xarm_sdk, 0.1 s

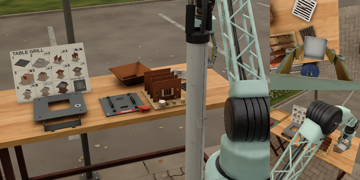R 880 -256 172, 1 -1 -100, -29 -96 1, 99. Camera -765 568 852, 88 -23 -42, -27 -96 -5
arm.set_servo_cartesian([880.4, -256.3, 172.2, 179.5, -0.7, -16.6])
arm.set_gripper_position(479)

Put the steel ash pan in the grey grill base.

arm.set_servo_cartesian([878.9, -202.7, 193.0, 180.2, 0.2, -24.6])
arm.set_gripper_position(432)
